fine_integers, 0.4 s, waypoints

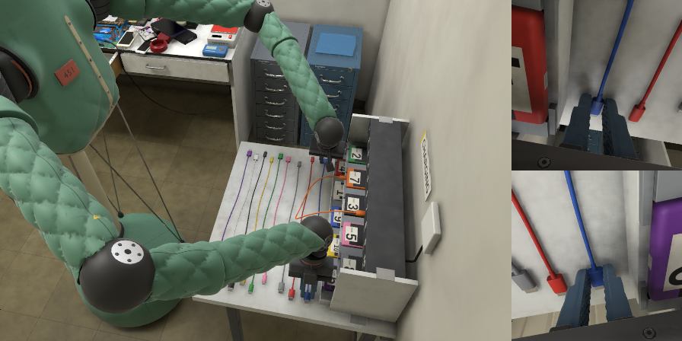R 840 -286 15, 2 -31 -95, 100 6 0, 15. L 827 203 15, 0 31 -95, -100 1 0, 14. Base. Camera 842 -772 1080, -17 63 -76, 97 23 -3
83967,-28583,1454,19805,21096,-3123,1514,82718,20346,1454,-20457,20612,3225,1371,0,0,0

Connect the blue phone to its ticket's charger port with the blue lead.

83773,-28514,2143,19855,21153,-3159,36,82375,20225,2161,-20495,20575,3295,11,27,-58,0
